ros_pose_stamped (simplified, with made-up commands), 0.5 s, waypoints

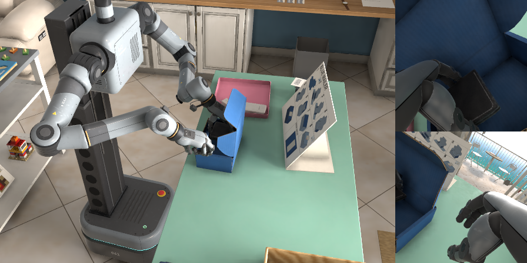R 482 -246 972, 4 22 -97, 97 22 10, 44, tips 16 17 124, 26 77 125, 6 77 124, -13 40 67. L 502 16 859, 0 -1 -100, -100 -2 0, 83, tips 17 1 124, 28 -99 125, 6 -99 125, -14 -43 56. Base. Camera 822 -1305 1985, -24 73 -64, 96 29 -2
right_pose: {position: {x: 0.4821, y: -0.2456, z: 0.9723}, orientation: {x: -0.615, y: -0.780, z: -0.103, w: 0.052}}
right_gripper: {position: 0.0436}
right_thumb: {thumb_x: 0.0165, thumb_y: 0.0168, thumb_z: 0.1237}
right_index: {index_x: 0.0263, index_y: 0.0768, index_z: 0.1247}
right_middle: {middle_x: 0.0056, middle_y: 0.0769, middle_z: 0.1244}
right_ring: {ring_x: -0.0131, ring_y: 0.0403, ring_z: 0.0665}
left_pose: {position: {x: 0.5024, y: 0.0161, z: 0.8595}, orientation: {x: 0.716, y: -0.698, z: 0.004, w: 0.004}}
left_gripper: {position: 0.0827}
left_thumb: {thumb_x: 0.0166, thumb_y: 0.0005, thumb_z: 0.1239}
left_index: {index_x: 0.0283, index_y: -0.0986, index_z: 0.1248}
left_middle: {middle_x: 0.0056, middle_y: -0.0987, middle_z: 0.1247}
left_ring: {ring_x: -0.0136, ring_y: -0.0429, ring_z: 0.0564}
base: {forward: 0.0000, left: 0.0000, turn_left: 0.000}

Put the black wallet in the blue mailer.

right_pose: {position: {x: 0.4822, y: -0.2449, z: 0.9720}, orientation: {x: -0.616, y: -0.779, z: -0.100, w: 0.052}}
right_gripper: {position: 0.0435}
right_thumb: {thumb_x: 0.0166, thumb_y: 0.0169, thumb_z: 0.1237}
right_index: {index_x: 0.0267, index_y: 0.0765, index_z: 0.1247}
right_middle: {middle_x: 0.0056, middle_y: 0.0770, middle_z: 0.1250}
right_ring: {ring_x: -0.0134, ring_y: 0.0408, ring_z: 0.0662}
left_pose: {position: {x: 0.5063, y: 0.0165, z: 0.8003}, orientation: {x: 0.716, y: -0.699, z: 0.006, w: 0.003}}
left_gripper: {position: 0.0682}
left_thumb: {thumb_x: 0.0196, thumb_y: -0.0328, thumb_z: 0.1228}
left_index: {index_x: 0.0273, index_y: -0.0813, index_z: 0.1268}
left_middle: {middle_x: 0.0056, middle_y: -0.0833, middle_z: 0.1244}
left_ring: {ring_x: -0.0134, ring_y: -0.0421, ring_z: 0.0563}
